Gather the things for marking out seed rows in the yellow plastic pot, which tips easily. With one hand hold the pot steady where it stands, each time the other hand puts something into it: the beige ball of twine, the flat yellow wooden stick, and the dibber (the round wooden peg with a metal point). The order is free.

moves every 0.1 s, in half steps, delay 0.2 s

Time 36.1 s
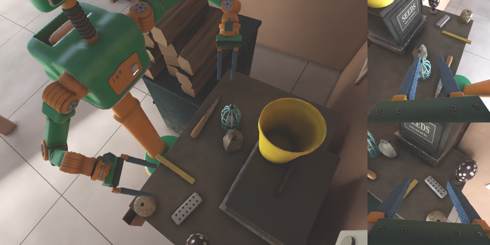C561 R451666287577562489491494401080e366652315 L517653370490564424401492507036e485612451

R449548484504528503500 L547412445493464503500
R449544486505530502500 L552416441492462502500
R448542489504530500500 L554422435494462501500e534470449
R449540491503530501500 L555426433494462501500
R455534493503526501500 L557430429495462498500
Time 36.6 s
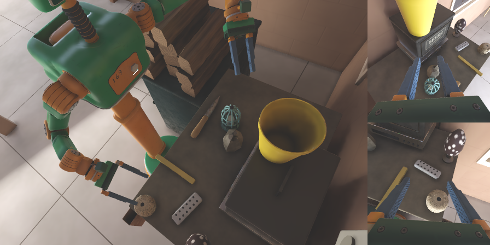C561 R437679282572563472465498406080e361653335 L530629356514561422404488474036e493609443

R461528496503522501500 L558438425496462495500
R465524496503520501500 L558446422496462495500
R470520497502516499500 L558454422497464495500
R477514498502512499500 L553466429499470494500
R484510499501508502500 L544474438498474492500
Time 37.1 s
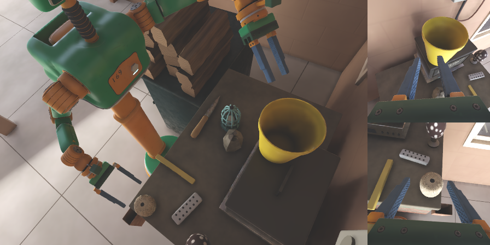C561 R426687280564564457445500417080e362651350 L547612335540560430418488443036e501599422

R489506501501504502500 L533484453497480495500
L523488469497486495500
L511494486498492496500
hold
hold
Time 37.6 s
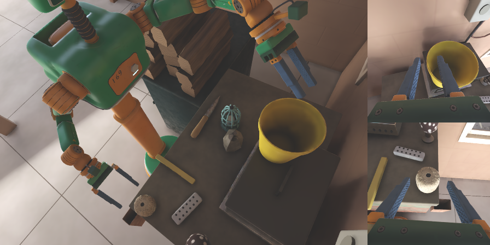C561 R423689280562564455441500420080e363651353 L556608322554558439430491429036e499593400

hold
hold
R507510497 L503510496
R514522491 L507520490
R519534484 L509532487
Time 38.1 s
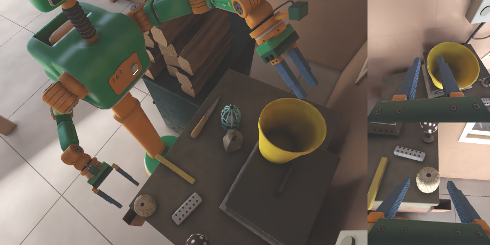C561 R424689280562564455441500419080e363651353 L557608322555558439430491429036e499593399

R523542483 L512540483
R523542483 L513538485
R521538484 L510534489
R519532489 L509530491
R514526491 L506524493
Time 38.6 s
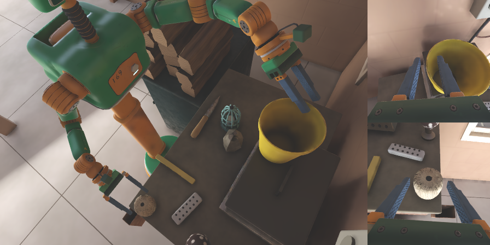C561 R430699275562564455441500419080e368656348 L560617317554558439430491429036e499597395

R508520494 L505518496
R507514497 L503512496
R504508498
hold
hold
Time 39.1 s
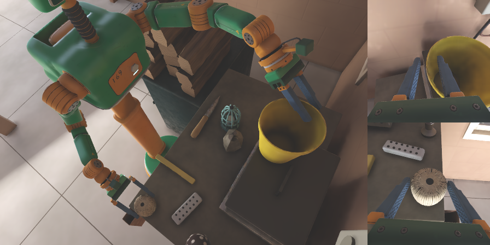C561 R434706273562565455441500419080e372659345 L562623315554558439430492429036e498600391

R499498503499500498494 L498500505500498500494
hold
R498500501500500500494 L496500502500500500494
hold
R498500501500500500494 L497500504500500500494
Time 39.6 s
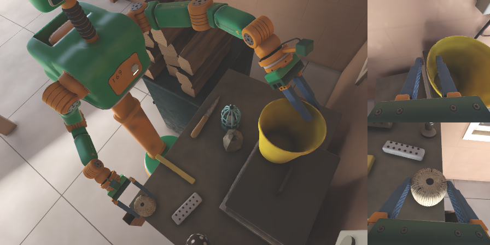C561 R434705273562564455441500419071e373659345 L562623315555558440431492429024e498600391

hold
L496498502499500498494
hold
L497500504500500500496
hold
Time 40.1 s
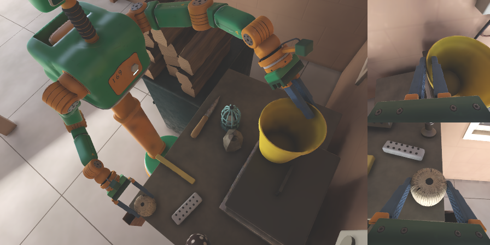C561 R434705273562564455441501419071e372659345 L562623315555557440430492429012e498600391

L497500504500500500497
hold
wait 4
R497500504 L497502504
hold
hold
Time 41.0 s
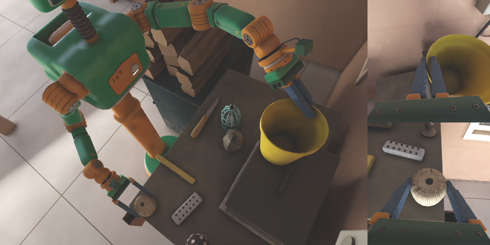C561 R434705273562564455441500419071e372659345 L562623315555558440430492429008e498600391

L497502504
hold
R501496502
R505480502500498500500
R513458500500496500500
R526436503499490498500
R536416507501486497500
